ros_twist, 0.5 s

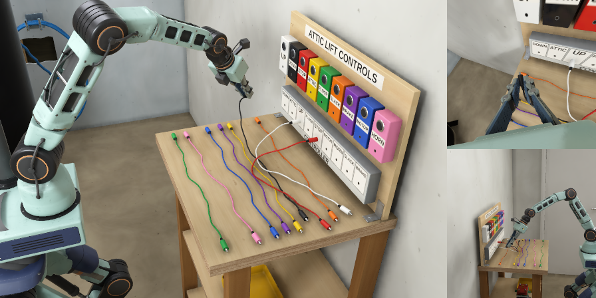R 656 222 150, 51 35 -79, 56 -83 0, 12. Base. Camera 159 -1032 823, 27 79 -55, 95 -32 0

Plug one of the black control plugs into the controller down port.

twist: {linear: {x: 0.074, y: 0.001, z: -0.049}, angular: {x: 0.00, y: 0.01, z: -0.69}}
gripper: {position: 0.000}
cmd_vel: {linear: {x: 0.000, y: 0.000}, angular: {z: 0.000}}
